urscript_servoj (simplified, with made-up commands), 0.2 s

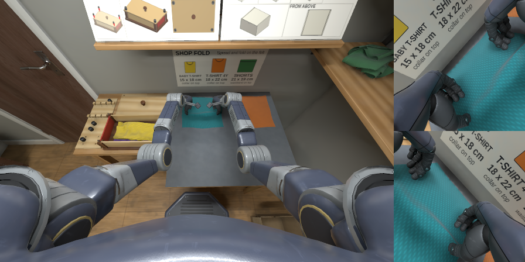R joints -6 40 2 40 8 -44 -16, 660 -121 15, 0 0 -100, 96 27 0, 32, tips 15 20 125, 21 66 125, 4 66 125, -13 63 122, -28 73 110. L joints -20 43 21 35 -6 -39 -13, 663 53 15, 2 -1 -100, -96 28 -2, 32, tips 14 -17 125, 21 -63 126, 4 -63 126, -13 -64 122, -28 -68 109. Torso joints 660. Base. Head 0 60. Camera 99 0 724, 50 0 -87, 0 -100 0
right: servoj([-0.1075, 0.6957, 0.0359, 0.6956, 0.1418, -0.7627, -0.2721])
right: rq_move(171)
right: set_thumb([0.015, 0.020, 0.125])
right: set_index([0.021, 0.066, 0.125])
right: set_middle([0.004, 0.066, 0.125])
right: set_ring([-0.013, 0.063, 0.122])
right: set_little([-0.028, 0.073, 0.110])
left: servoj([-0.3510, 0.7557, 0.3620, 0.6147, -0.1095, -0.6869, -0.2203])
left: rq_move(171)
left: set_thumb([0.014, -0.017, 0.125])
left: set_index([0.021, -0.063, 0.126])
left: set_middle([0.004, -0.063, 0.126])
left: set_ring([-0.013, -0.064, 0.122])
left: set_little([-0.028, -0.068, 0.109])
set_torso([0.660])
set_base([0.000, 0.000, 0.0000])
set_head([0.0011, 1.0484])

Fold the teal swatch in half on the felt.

right: servoj([-0.1070, 0.6969, 0.0362, 0.6844, 0.1439, -0.7516, -0.2758])
right: rq_move(191)
right: set_thumb([0.015, 0.022, 0.124])
right: set_index([0.021, 0.061, 0.125])
right: set_middle([0.004, 0.061, 0.125])
right: set_ring([-0.013, 0.057, 0.122])
right: set_little([-0.028, 0.069, 0.110])
left: servoj([-0.3489, 0.7556, 0.3625, 0.6053, -0.1068, -0.6766, -0.2240])
left: rq_move(188)
left: set_thumb([0.015, -0.018, 0.124])
left: set_index([0.021, -0.057, 0.126])
left: set_middle([0.004, -0.057, 0.126])
left: set_ring([-0.013, -0.058, 0.122])
left: set_little([-0.028, -0.063, 0.109])
set_base([0.000, 0.000, -0.0001])
